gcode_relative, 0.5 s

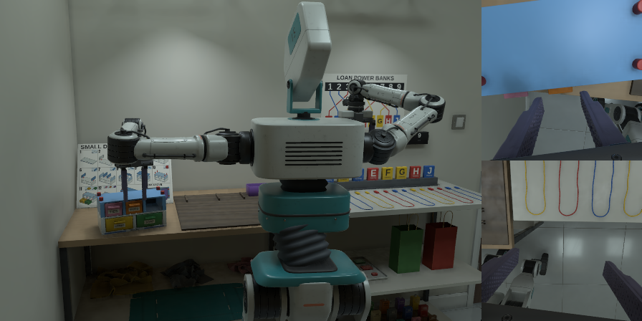R 419 -300 1138, 0 0 -100, 0 -100 0, 128. L 275 564 997, 1 1 -100, 36 -93 0, 56. Base. Camera -1219 321 1416, 98 -9 -19, -9 -100 1

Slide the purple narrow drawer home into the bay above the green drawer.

T2 G91 G1 X62.7 Y-3.6 Z30.9 A-0.2 B0.0 C31.4 S55.8
